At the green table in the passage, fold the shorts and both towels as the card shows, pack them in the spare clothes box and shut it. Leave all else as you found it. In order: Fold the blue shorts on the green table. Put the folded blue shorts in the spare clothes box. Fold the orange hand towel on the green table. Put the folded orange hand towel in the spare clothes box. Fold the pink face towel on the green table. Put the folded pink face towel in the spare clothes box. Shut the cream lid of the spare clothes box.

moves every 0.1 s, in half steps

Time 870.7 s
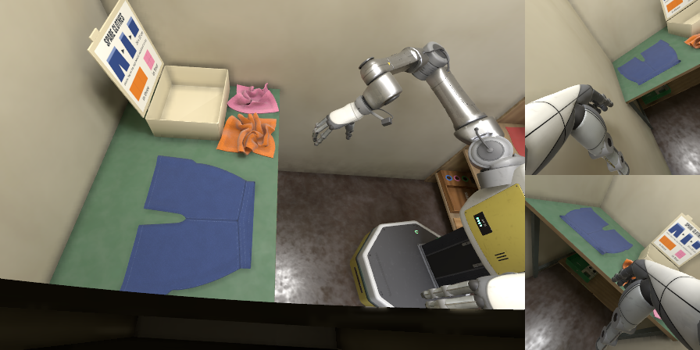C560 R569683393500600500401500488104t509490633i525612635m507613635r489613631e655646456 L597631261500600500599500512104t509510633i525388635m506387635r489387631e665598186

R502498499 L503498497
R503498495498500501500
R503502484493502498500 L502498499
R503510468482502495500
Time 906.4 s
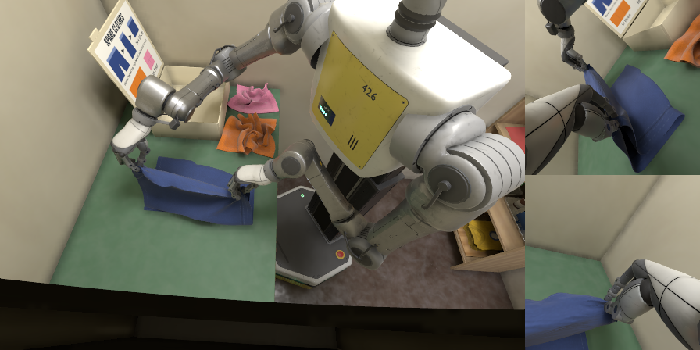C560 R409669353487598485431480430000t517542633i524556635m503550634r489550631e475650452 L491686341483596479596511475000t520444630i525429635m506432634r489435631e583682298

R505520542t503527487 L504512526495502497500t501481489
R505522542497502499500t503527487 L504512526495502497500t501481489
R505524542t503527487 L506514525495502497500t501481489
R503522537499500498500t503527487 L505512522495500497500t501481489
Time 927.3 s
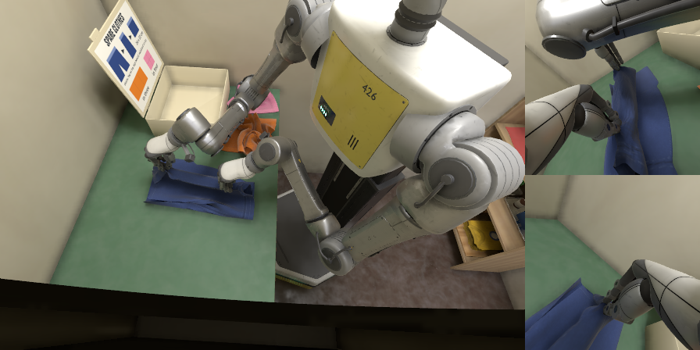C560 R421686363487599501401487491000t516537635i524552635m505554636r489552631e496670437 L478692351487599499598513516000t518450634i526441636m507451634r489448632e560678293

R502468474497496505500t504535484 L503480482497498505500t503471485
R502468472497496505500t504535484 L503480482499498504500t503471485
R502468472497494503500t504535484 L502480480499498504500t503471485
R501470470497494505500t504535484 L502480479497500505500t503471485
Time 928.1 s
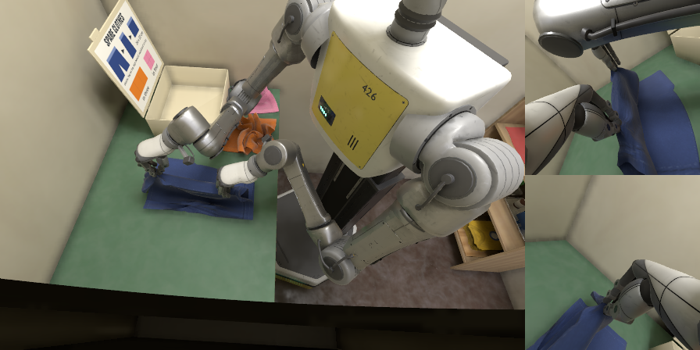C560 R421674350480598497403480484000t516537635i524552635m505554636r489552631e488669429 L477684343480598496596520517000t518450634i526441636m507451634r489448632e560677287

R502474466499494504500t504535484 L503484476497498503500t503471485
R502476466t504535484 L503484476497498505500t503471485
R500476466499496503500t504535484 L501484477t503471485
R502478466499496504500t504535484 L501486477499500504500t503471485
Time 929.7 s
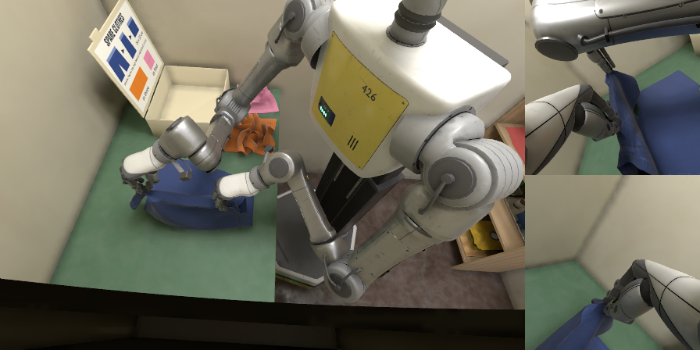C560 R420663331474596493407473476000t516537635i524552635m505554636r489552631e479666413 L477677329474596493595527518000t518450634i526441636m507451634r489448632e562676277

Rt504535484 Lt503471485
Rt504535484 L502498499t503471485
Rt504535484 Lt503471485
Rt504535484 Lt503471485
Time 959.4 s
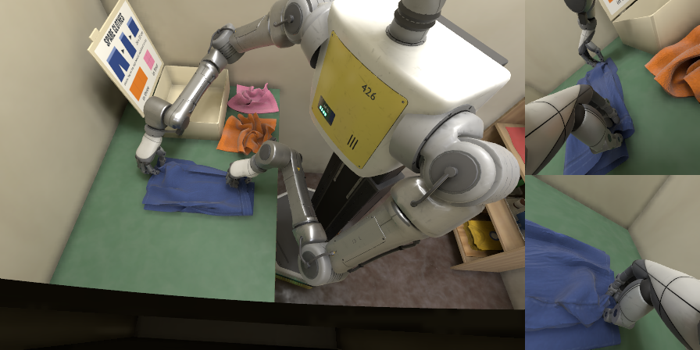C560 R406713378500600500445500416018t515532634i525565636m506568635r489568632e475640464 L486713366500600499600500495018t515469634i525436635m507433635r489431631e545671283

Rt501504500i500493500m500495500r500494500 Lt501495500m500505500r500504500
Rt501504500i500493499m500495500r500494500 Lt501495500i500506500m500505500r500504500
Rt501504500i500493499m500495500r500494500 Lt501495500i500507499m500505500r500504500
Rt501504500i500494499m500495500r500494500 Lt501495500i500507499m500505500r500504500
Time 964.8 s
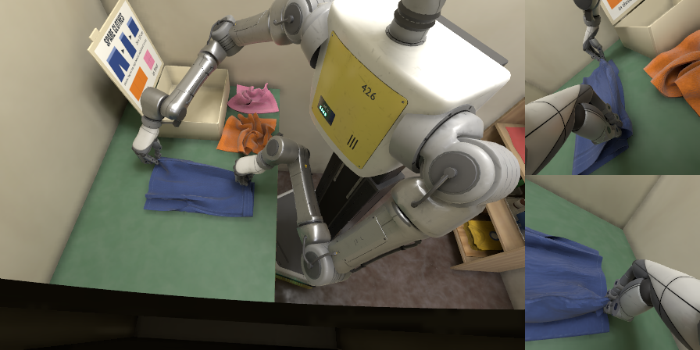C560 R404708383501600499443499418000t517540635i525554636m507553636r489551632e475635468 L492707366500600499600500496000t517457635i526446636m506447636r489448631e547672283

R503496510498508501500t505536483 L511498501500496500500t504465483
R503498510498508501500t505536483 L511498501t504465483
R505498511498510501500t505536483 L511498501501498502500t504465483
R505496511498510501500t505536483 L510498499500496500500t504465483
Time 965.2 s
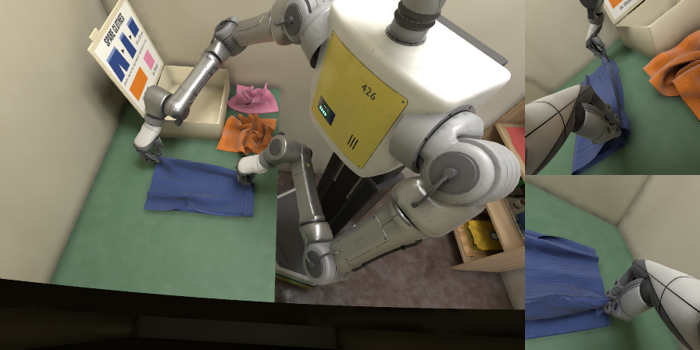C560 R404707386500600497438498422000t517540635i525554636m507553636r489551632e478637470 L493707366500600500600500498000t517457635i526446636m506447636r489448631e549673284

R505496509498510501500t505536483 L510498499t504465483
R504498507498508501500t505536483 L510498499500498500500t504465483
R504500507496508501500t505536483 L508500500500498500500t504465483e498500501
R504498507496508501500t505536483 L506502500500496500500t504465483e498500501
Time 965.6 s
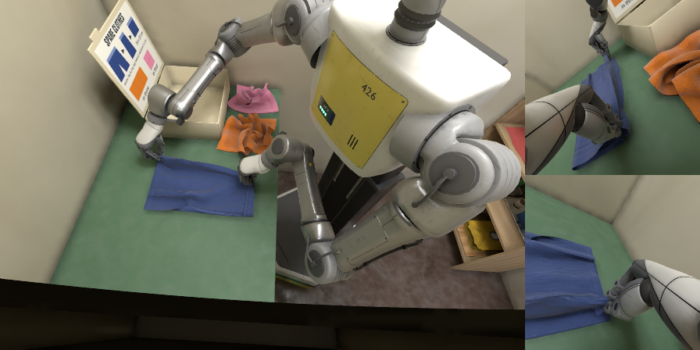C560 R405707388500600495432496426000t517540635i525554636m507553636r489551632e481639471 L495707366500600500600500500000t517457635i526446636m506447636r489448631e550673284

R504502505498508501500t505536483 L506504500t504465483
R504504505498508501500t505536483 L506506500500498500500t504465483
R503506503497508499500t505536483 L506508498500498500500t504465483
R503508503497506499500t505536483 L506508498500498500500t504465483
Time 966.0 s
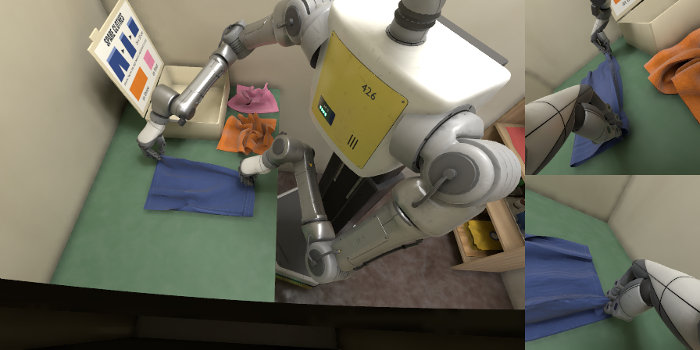C560 R405709389500600493428495431000t517540635i525554636m507553636r489551632e484641471 L496709366500600500600500502000t517457635i526446636m506447636r489448631e550674285

R503508503498506501500t505536483 L504508499500498500500t504465483
R503506501498506501500t505536483 L504506499t504465483
R503502501t505536483 Lt504465483
R502500499t505536483 Lt504465483
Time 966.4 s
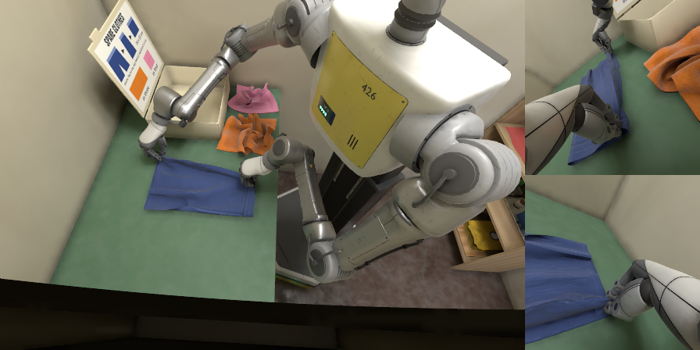C560 R406710389500600491426494433000t517540635i525554636m507553636r489551632e486643470 L496710366500600500600500503000t517457635i526446636m506447636r489448631e551674285

R502498499t505536483 Lt504465483
Rt505536483 L502500499500498500500t504465483
Rt505536483 Lt504465483
Rt505536483 Lt504465483
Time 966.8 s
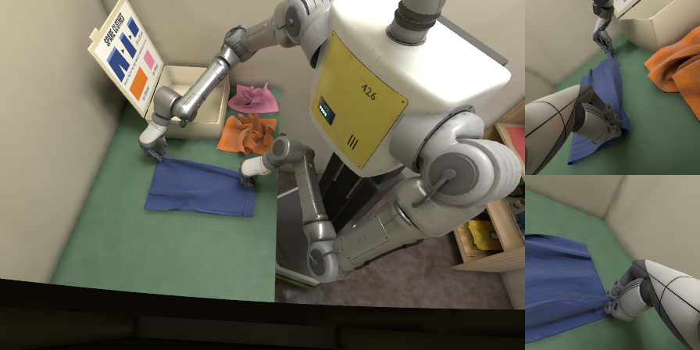C560 R406711389500600492426494433000t517540635i525554636m507553636r489551632e486643470 L496710366500600500600500504000t517457635i526446636m506447636r489448631e551674285

Rt504533485i495482492m499492495r500502500 Lt504468485i494518492m499510494r500499500
Rt501516493i498496497m499503498r500511501 Lt501485493i498502499m500498498r500491501
Rt499495498i500514500m499517500r500516500 Lt498508498i500485501m501483499r500483501
Rt498485499i500520501m500522500r500525501 Lt497518499i500480500m501479499r500481500
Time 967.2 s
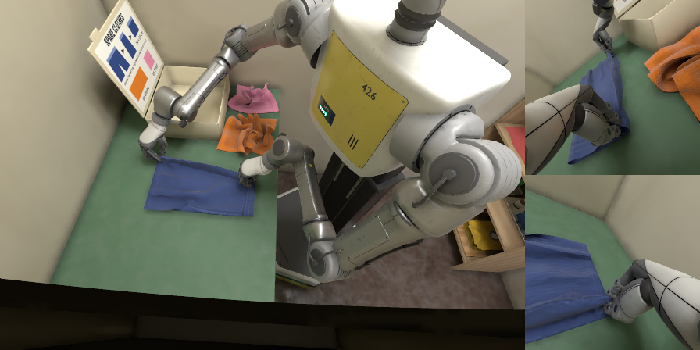C560 R406711389500600492426494433004t517540633i525559636m507562635r489563632e486643470 L496710366501600500600499504003t517457633i526439637m507438635r489437632e551674285

Rt497482500i500521500m500520501r500517500 Lt496522500i499481499m500482499
Rt498486501i500515499m500510500r500509499 Lt498514501m500490500r500491499
Rt499496500i500505499m499503500 Lt499504500i499496499r500494500
Rr500500499 Lm500499501
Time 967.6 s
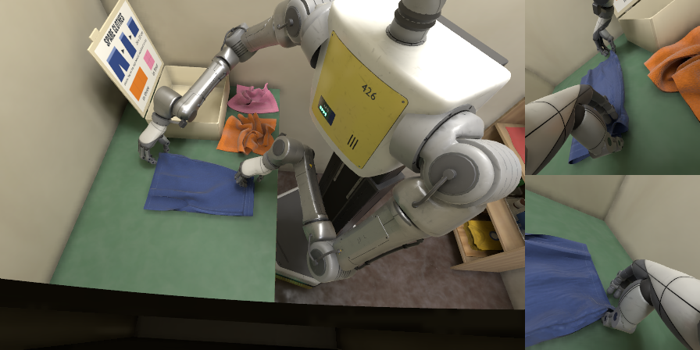C560 R406711389500600492426494433036t514524634i525577635m506577635r489576631e486643470 L496710366501600500600499504035t514475634i525424635m507424635r489424631e551674285

Rt500502500
hold
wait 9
R500486500 L506488498
R499476503 L508480500
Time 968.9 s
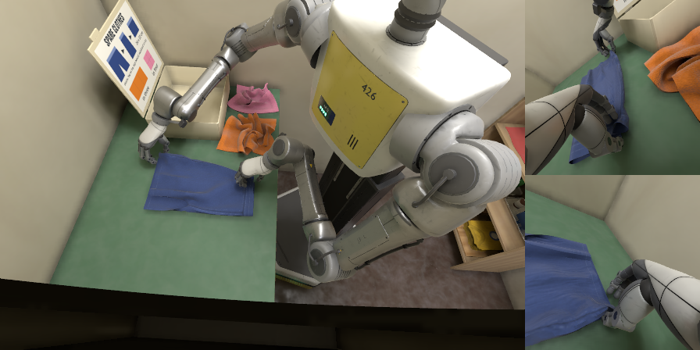C560 R406710389500600492426494433035t514526634i525576635m506577635r489576631e486643471 L496710366501600500600499504035t514475634i525424635m506424636r489423631e551674285

R499468503 L510476499
R499466503 L510474499
R500466500502504499500 L506472498
R503466497502510499500 L503472497500498500500e488496502
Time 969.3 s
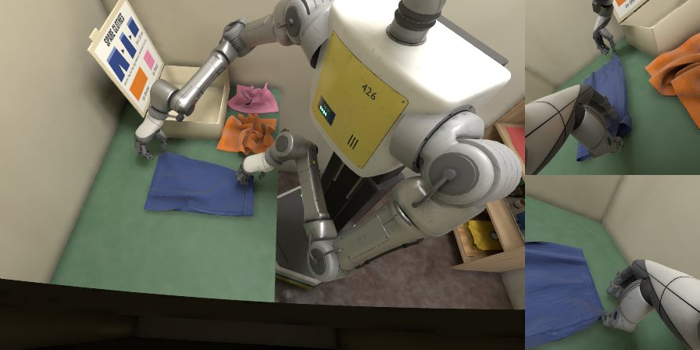C560 R405703390500600492425495434035t514526634i525576635m506577635r489576631e484639473 L497704366500600500600500504035t514475634i525424635m506424636r489423631e551674286

R507464496504514501500 L502472493
R513464494506516500500e500502500 L501470489500498500500
R517466493506516498500e499502498 L500470485500496500500
R516466491506516498500 L500472485
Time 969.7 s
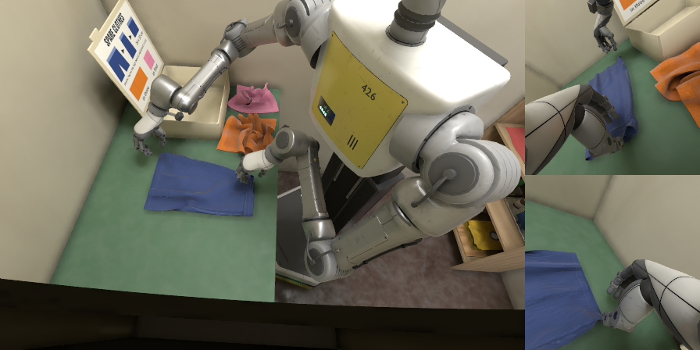C560 R407696389500600496418497443035t514526634i525576635m506577635r489576631e485640473 L497698364501600500600499506035t514475634i525424635m506424636r489423631e550674286

R520468490506514498500 L497474484499496503500
R521472487504514501500 L497478482
R521474487504512501500 L497480482500498500500
R522478489504510499500 L497482482
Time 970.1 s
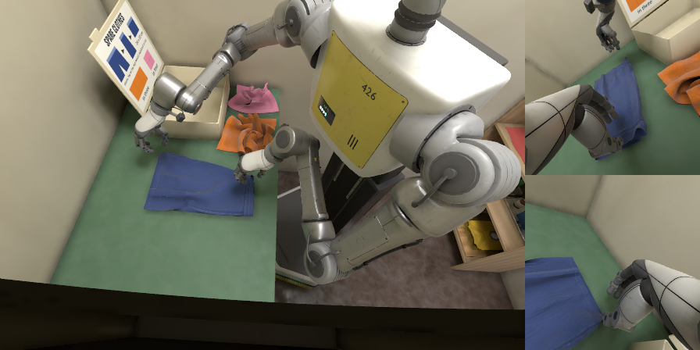C560 R410690387500600499412499452035t514526634i525576635m506577635r489576631e486643471 L496693361500600500600500508035t514475634i525424635m506424636r489423631e549673284

R515486493 L499488490500498500500
hold
hold
hold
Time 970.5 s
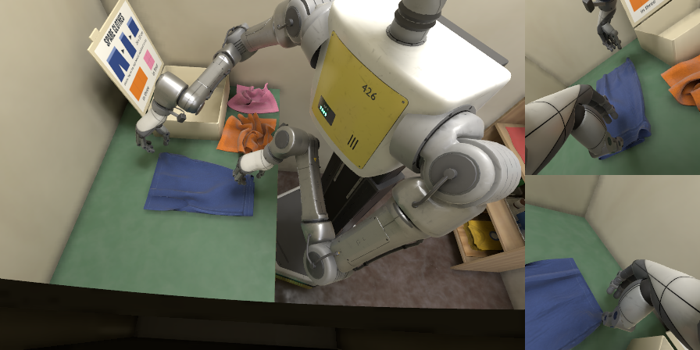C560 R412688386500600500411500454035t514526634i525576635m506577635r489576631e486643470 L495692359500600500600500509035t514475634i525424635m506424636r489423631e549673284

L501498497
L496498495500502500500
L482496489499504498500e497500499
L464492478499506496500e503502503
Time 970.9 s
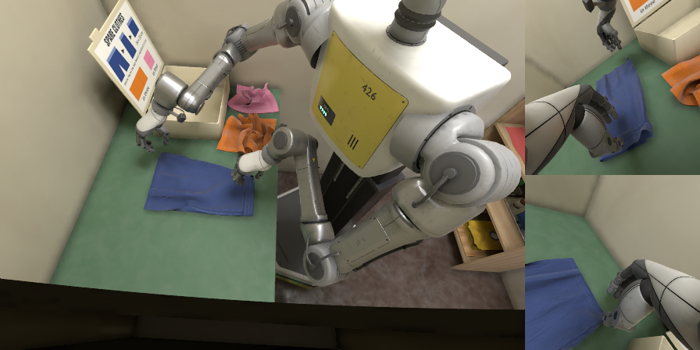C560 R412688386500600500411500454035t514526634i525576635m506577635r489576631e485643470 L494692358501600500600499507035t514475634i525424635m506424636r489423631e549673284

L444488463498508494500e508504504
L431488446500510494500e511504503
L421486428501512496500e513506500
L418488410501514497500e515506500
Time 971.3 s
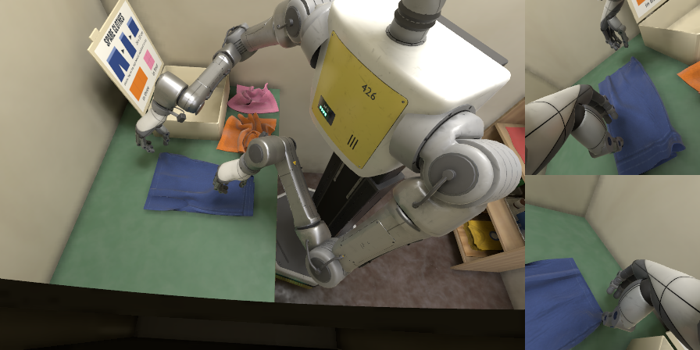C560 R412688386500600500411500454035t514526634i525576635m506577635r489576631e485643470 L479689347506600499600494500035t514475634i525424635m506424636r489423631e551674284

L421490395501514502500e518506498
L430492384501512504500e520506498
L442494380502510506500e520506498
L454498385500508508500e518506498
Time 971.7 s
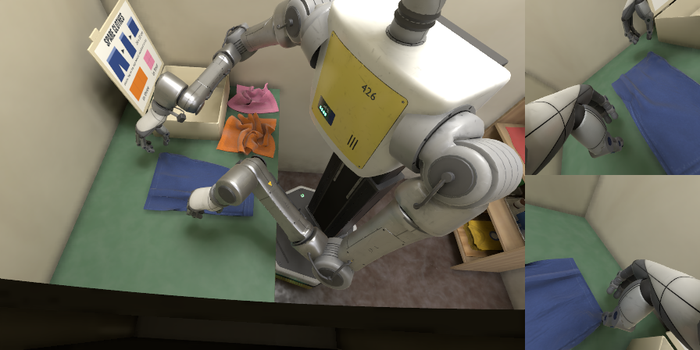C560 R412688386500600500411500454035t514526634i525576635m506577635r489576631e486643470 L464688326506600500599494491035t514475634i525424635m506424636r489423631e555675284

L468500397499506509500e516506497
L481500420499504509500e514504498
L490500449498502507500e508502500
L497500478e502500499
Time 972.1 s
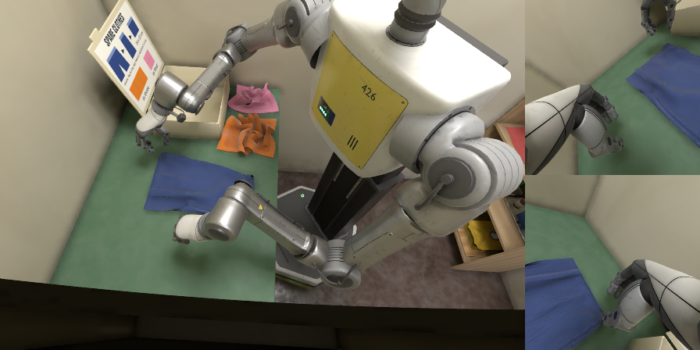C560 R412688386500600500411500454035t514526634i525576635m506577635r489576631e486643471 L457688306501600501599499486035t514475634i525424635m506424636r489423631e558676283

R502498499 L502498493
hold
hold
R513496488501500502500t500499500i500501500r500501500
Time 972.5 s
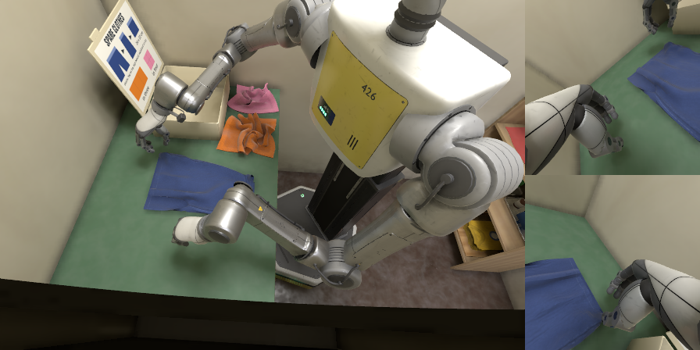C560 R412688386500600500411500454035t514526634i525576635m506577635r489576631e485643470 L457688305500600500599500486035t514475634i525424635m506424636r489423631e558676283

R524494478499500503500t499496500i500504500m500504500r500504500
R529492472499500504500t499492500i500508500m500507500r500508500
R530494470497500505500t498490500i500510500m500510500r500510500
R532494467497500505500t498489500i500511500m500511500r500511500
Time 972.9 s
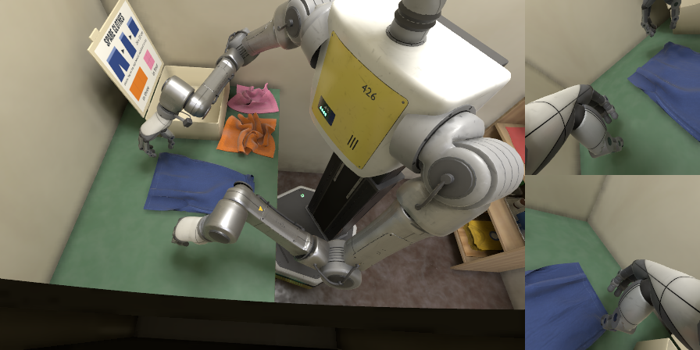C560 R417687381497600499411497454048t513519634i525583635m506583635r489584631e487647468 L457688305500600500599500486035t514475634i525424635m506424636r489423631e558676283

R535494466497500505500t498489500i500511500m500511500r500511500
R537492465497500505500t498490500i500510500m500510500r500510500
R537492463497500505500
R539492463497500505500
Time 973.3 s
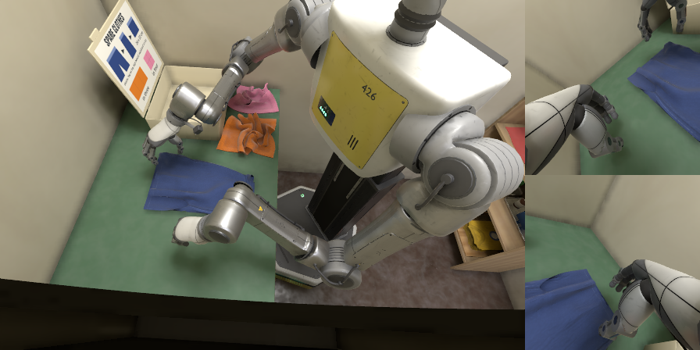C560 R424686373493600497411492455073t511507634i525596635m506596635r489596631e490653464 L457688305500600500599500486035t514475634i525424635m506424636r489423631e558676283

R539492463497500505500
R538494461497500505500
R537494463497500505500e504522474
R537492463497500505500e503520476
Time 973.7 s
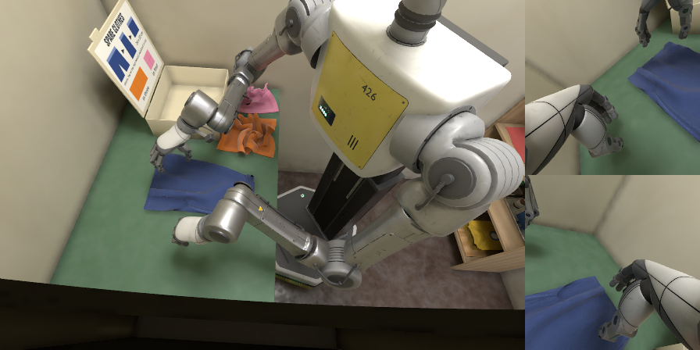C560 R432685365489599495412488455075t511505634i525596635m506596635r489597631e493658459 L457688305500600500599500486035t514475634i525424635m506424636r489423631e558676283

R535492466e506520473
R534494466499500503500
R532494469497500505500
R529494472
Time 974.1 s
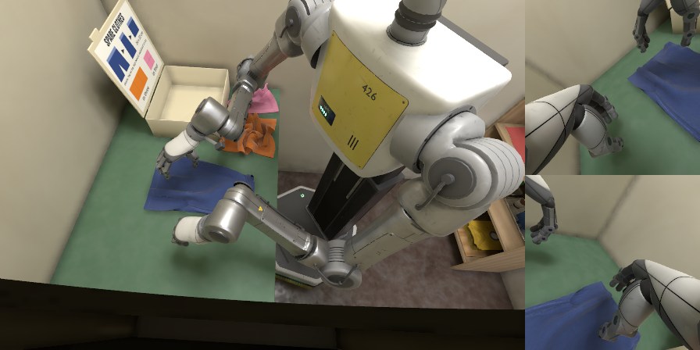C560 R439684358486599493412484456075t511505634i525596635m506596635r489597631e495663453 L457688305500600500599500486035t514475634i525424635m506424636r489423631e558676283

R526496475499498503500
R516498484499498503500
hold
R502498499
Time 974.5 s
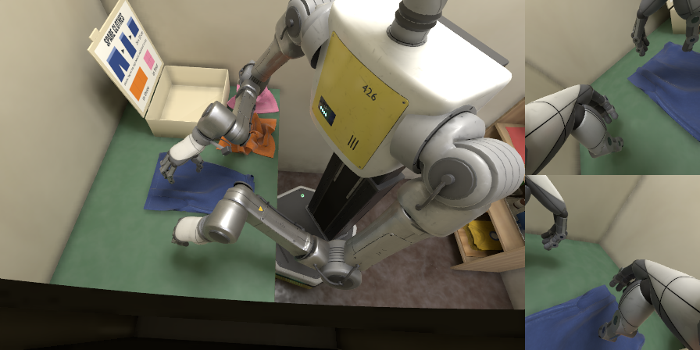C560 R442683354485598492412483455075t511505634i525596635m506596635r489597631e497665450 L457688305500600500599500486035t514475634i525424635m506424636r489423631e558676283

hold
B499500500
B492502496
B480506489
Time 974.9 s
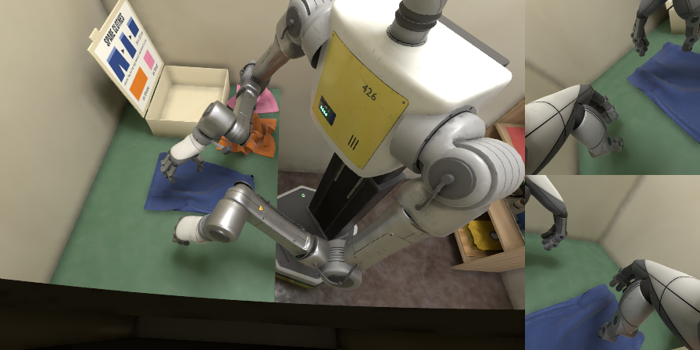C560 R443684356485599492412483456075t511505634i525596635m506596635r489597631e498665451 L458689306501600500599499486035t514475634i525424635m506424636r489423631e559676284

B466511481
B455515475
B448517471
B444518469
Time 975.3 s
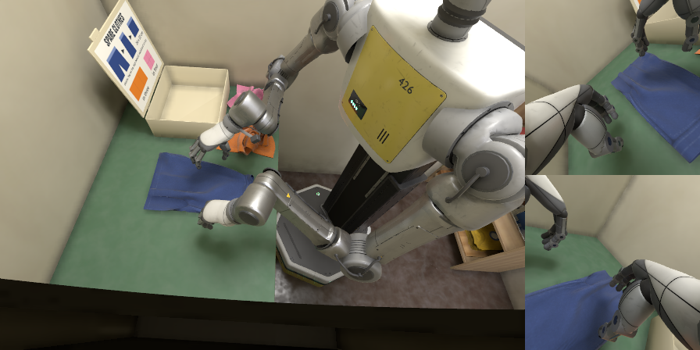C560 R466683370484598493409483463075t511505634i525596635m506596635r489597631e524665459 L477688319500600500597500478035t514475634i525424635m506424636r489423631e572676288

B446518469
B451516472
B461512478
B473508485
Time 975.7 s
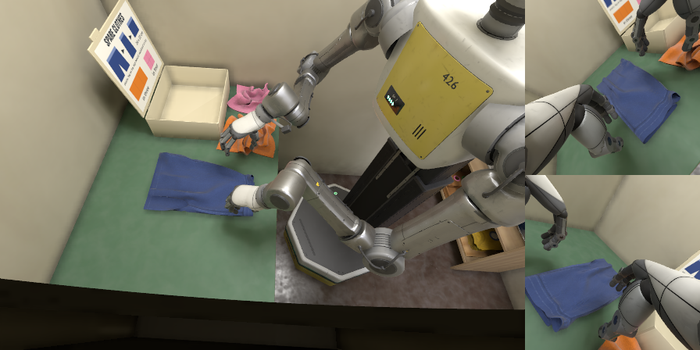C560 R487683381483598495406482470075t511505634i525596635m506596635r489597631e554665466 L494688330500600500596500470035t514475634i525424635m506424636r489423631e588676292

B486505492
L496502499
hold
hold
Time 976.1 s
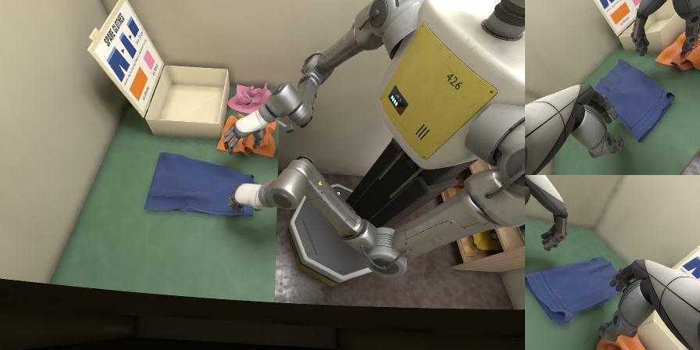C560 R488683382484599495406483471075t511505634i525596635m506596635r489597631e559665467 L495688330500600500595500470035t514475634i525424635m506424636r489423631e590676292

hold
hold
hold
hold
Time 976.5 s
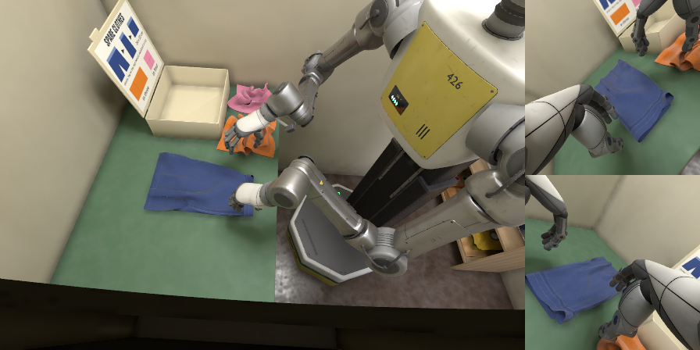C560 R489683382483598495406483471075t511505634i525596635m506596635r489597631e559665467 L495688331500600500595500470035t514475634i525424635m506424636r489423631e590676292

hold
hold
L497508503t500501501i500499501m500499500r500499500e493494483
L492518509t499503501i500497501m500497500r500497500e486490469
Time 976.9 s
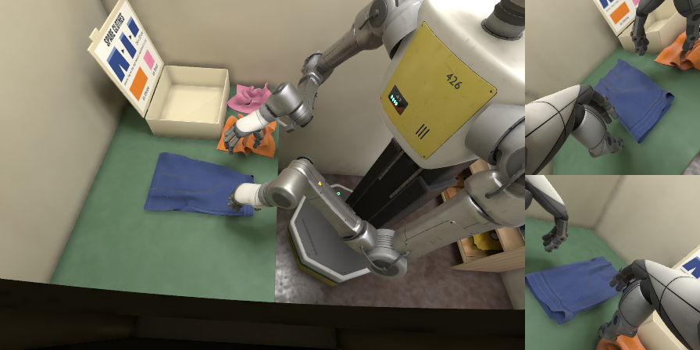C560 R488683382484599495406483471075t511505634i525596635m506596635r489597631e559665467 L494690331501600499595499470036t514475634i525423636m506423636r489423631e590675291

L488524508t500503500i500497500e484488463
L488528508e485488465
L488530510e485486467
L490532509e487488471
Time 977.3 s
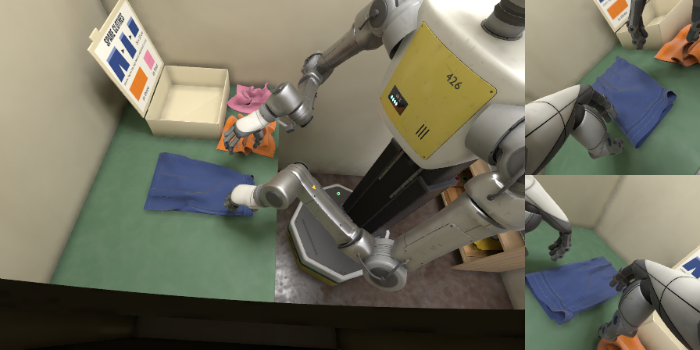C560 R488683382484599495406483471075t511505634i525597635m506596635r489597631e559665467 L491696333501600499595499470041t514478634i525421635m506421636r489421631e587673283

L490532507e491494486
L492534507
L494534508
L497534505
